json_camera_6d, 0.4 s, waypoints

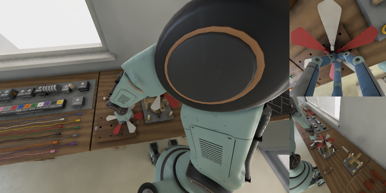R -123 136 616, -6 46 88, 55 75 -36, 3, tips 0 -8 145, 9 4 146, -9 5 146. Base. Camera 671, 0 -51 -86
{"arm": {"position": [-0.123, 0.136, 0.616], "rotation": [0.830, -0.467, 0.303, 0.554, 0.752, -0.358], "gripper": 0.003, "thumb": [0.000, -0.008, 0.145], "index": [0.009, 0.004, 0.146], "middle": [-0.009, 0.005, 0.146]}, "base": [0.000, 0.000, 0.000]}

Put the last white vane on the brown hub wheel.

{"arm": {"position": [-0.121, 0.134, 0.609], "rotation": [0.830, -0.471, 0.300, 0.556, 0.749, -0.362], "gripper": 0.009, "thumb": [0.000, -0.012, 0.146], "index": [0.013, 0.007, 0.147], "middle": [-0.012, 0.007, 0.147]}, "base": [0.000, 0.000, 0.000]}
